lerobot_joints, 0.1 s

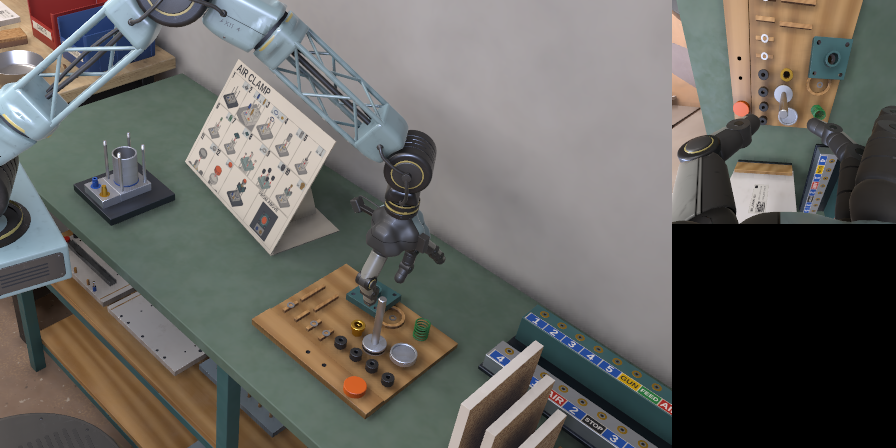R joints 24 40 -15 89 14 53 -59, 671 -387 185, 0 1 -100, 97 26 0, 64, tips 0 -45 175, 30 123 159, 0 42 178, -30 125 157. Torso joints 567. Camera -98 -1224 1187, 48 63 -61, 84 -54 10
{"j1.pos": 23.7, "j2.pos": 40.4, "j3.pos": -15.4, "j4.pos": 89.0, "j5.pos": 14.0, "j6.pos": 53.5, "j7.pos": -59.3, "grip.pos": 42, "thumb_x.pos": 0.0, "thumb_y.pos": -44.9, "thumb_z.pos": 175.4, "index_x.pos": 30.3, "index_y.pos": 122.8, "index_z.pos": 158.8, "middle_x.pos": 0.0, "middle_y.pos": 42.4, "middle_z.pos": 177.7, "ring_x.pos": -30.3, "ring_y.pos": 124.6, "ring_z.pos": 156.9, "t1.pos": 566.8}

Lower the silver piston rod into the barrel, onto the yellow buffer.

{"j1.pos": 23.8, "j2.pos": 40.7, "j3.pos": -15.3, "j4.pos": 89.1, "j5.pos": 14.1, "j6.pos": 53.0, "j7.pos": -59.3, "grip.pos": 40, "thumb_x.pos": 0.0, "thumb_y.pos": -41.9, "thumb_z.pos": 175.4, "index_x.pos": 30.3, "index_y.pos": 124.6, "index_z.pos": 157.2, "middle_x.pos": 0.0, "middle_y.pos": 39.4, "middle_z.pos": 177.7, "ring_x.pos": -30.3, "ring_y.pos": 124.2, "ring_z.pos": 157.3, "t1.pos": 566.8}
